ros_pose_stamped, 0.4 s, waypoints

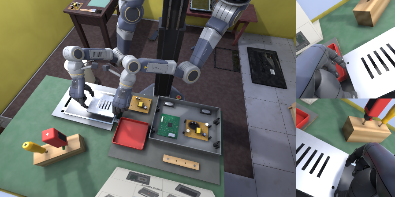R 405 -408 922, 3 20 -98, 99 -16 0, 34, tips 15 13 124, 15 81 125, 6 43 74, -10 40 66, -21 39 60. L 429 -257 922, -4 -19 -98, -99 16 1, 33, tips 15 -13 124, 15 -80 125, 6 -43 75, -10 -40 66, -22 -39 60. Base. Camera 760 -86 1576, -52 -3 -86, -8 100 1
right_pose: {position: {x: 0.4052, y: -0.4080, z: 0.9224}, orientation: {x: -0.757, y: -0.645, z: -0.077, w: 0.069}}
right_gripper: {position: 0.0336}
right_thumb: {thumb_x: 0.0150, thumb_y: 0.0134, thumb_z: 0.1244}
right_index: {index_x: 0.0154, index_y: 0.0806, index_z: 0.1251}
right_middle: {middle_x: 0.0064, middle_y: 0.0433, middle_z: 0.0743}
right_ring: {ring_x: -0.0100, ring_y: 0.0401, ring_z: 0.0663}
right_little: {little_x: -0.0213, little_y: 0.0390, little_z: 0.0599}
left_pose: {position: {x: 0.4287, y: -0.2573, z: 0.9215}, orientation: {x: 0.647, y: -0.757, z: 0.059, w: 0.075}}
left_gripper: {position: 0.0333}
left_thumb: {thumb_x: 0.0146, thumb_y: -0.0134, thumb_z: 0.1244}
left_index: {index_x: 0.0149, index_y: -0.0801, index_z: 0.1254}
left_middle: {middle_x: 0.0064, middle_y: -0.0433, middle_z: 0.0745}
left_ring: {ring_x: -0.0098, ring_y: -0.0402, ring_z: 0.0662}
left_little: {little_x: -0.0215, little_y: -0.0390, little_z: 0.0601}
base: {forward: 0.0000, left: 0.0000, turn_left: 0.000}

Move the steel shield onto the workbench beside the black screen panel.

right_pose: {position: {x: 0.4002, y: -0.4349, z: 0.8951}, orientation: {x: -0.757, y: -0.646, z: -0.077, w: 0.068}}
right_gripper: {position: 0.0331}
right_thumb: {thumb_x: 0.0201, thumb_y: 0.0142, thumb_z: 0.1252}
right_index: {index_x: 0.0158, index_y: 0.0803, index_z: 0.1256}
right_middle: {middle_x: 0.0057, middle_y: 0.0433, middle_z: 0.0738}
right_ring: {ring_x: -0.0098, ring_y: 0.0402, ring_z: 0.0666}
right_little: {little_x: -0.0210, little_y: 0.0388, little_z: 0.0603}
left_pose: {position: {x: 0.4225, y: -0.2900, z: 0.8979}, orientation: {x: 0.646, y: -0.757, z: 0.065, w: 0.078}}
left_thumb: {thumb_x: 0.0198, thumb_y: -0.0140, thumb_z: 0.1246}
left_index: {index_x: 0.0156, index_y: -0.0801, index_z: 0.1257}
left_middle: {middle_x: 0.0063, middle_y: -0.0433, middle_z: 0.0746}
left_ring: {ring_x: -0.0099, ring_y: -0.0410, ring_z: 0.0661}
left_little: {little_x: -0.0213, little_y: -0.0391, little_z: 0.0601}
base: {forward: 0.0001, left: -0.0002, turn_left: 0.000}
